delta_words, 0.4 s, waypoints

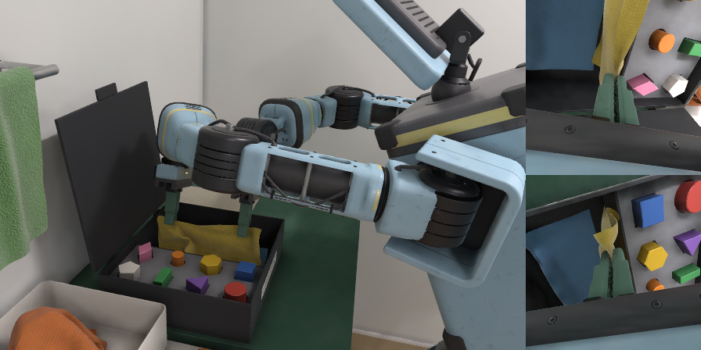R -12 508 859, -8 94 -32, -22 -33 -92, 2. L -174 509 898, -7 94 -33, -20 -34 -92, 2. Base. Camera 629, 2 40 92, 100 -6 0

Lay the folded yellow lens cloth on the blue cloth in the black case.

R right 2 down 5 away 9 tipaway 2 open 2 L right 2 down 6 away 9 tipaway 2 open 3 B500500500
